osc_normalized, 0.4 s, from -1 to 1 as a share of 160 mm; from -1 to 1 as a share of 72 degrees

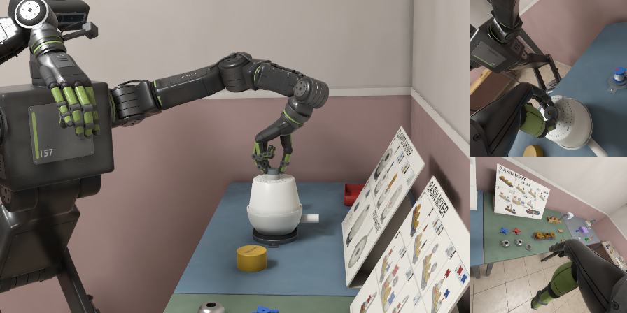R 520 -158 375, 0 0 -100, 100 0 0, 96, tips 15 -12 123, 21 106 124, 4 106 125, -13 107 122, -28 104 102. L 436 400 181, -1 0 -100, 91 41 -1, 21, tips 15 -30 123, 23 -66 125, 6 -68 125, -10 -41 64, -21 -40 57. Base. Camera 1690 -722 586, -76 61 -22, 63 78 -4

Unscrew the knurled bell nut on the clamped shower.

[-0.001, 0.002, 0.001, 0.000, 0.000, 0.000, -1.00, 0.000, 0.000, 0.000, 0.000, 0.000, 0.000, 0.000, 0.000, 0.000, 0.000, 0.000, 0.000, 0.000, 0.000, 0.000, -0.002, -0.001, -0.001, 0.002, -0.008, 0.541, 0.89, 0.004, -0.023, -0.014, -0.003, 0.025, -0.007, -0.004, 0.027, -0.014, 0.001, 0.001, -0.025, -0.003, -0.004, -0.020, 0.000, 0.000, 0.001]
